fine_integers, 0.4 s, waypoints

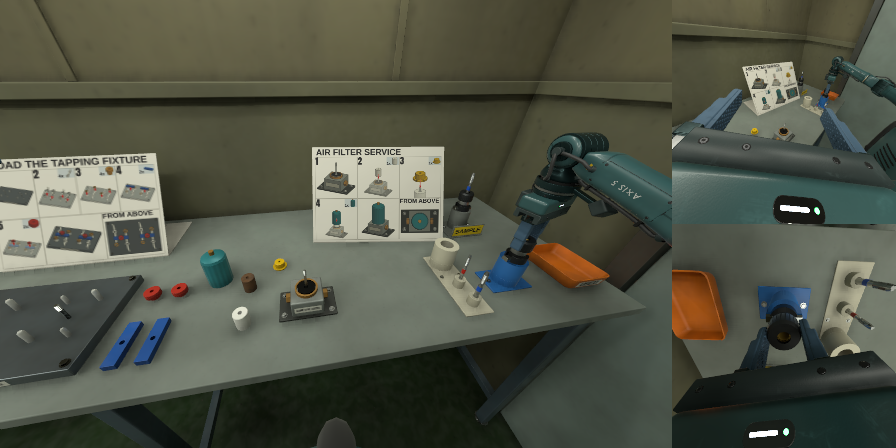R 536 -438 128, -1 0 -100, -42 91 1, 42. L 278 279 384, 74 -67 -7, -68 -73 -12, 110. Base. Head 0 33. Camera 118 0 447, 84 0 -54, 0 -100 0
53568,-43798,12784,6765,-30628,-87,4180,27792,27886,38433,18513,-8447,18047,11000,0,0,0,17,5751

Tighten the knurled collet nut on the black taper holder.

53556,-43811,12790,6785,-30640,-110,5376,27786,27877,38438,18513,-8448,18048,11000,-18,-16,0,18,5744
